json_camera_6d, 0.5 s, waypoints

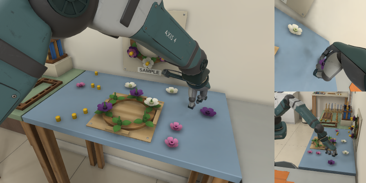R 216 54 633, 1 87 49, 71 -36 61, 9, tips 18 30 106, 18 64 108, 6 44 74. Base. Camera 407, 2 -85 -52
{"arm": {"position": [0.216, 0.054, 0.633], "rotation": [-0.707, -0.338, 0.621, 0.707, -0.357, 0.611], "gripper": 0.009, "thumb": [0.018, 0.030, 0.106], "index": [0.018, 0.064, 0.108], "middle": [0.006, 0.044, 0.074]}, "base": [0.000, 0.000, 0.000]}

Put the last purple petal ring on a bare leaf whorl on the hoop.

{"arm": {"position": [0.269, 0.063, 0.632], "rotation": [-0.688, -0.325, 0.649, 0.725, -0.351, 0.593], "gripper": 0.009, "thumb": [0.017, 0.031, 0.106], "index": [0.018, 0.063, 0.108], "middle": [0.006, 0.044, 0.074]}, "base": [0.000, 0.000, 0.000]}
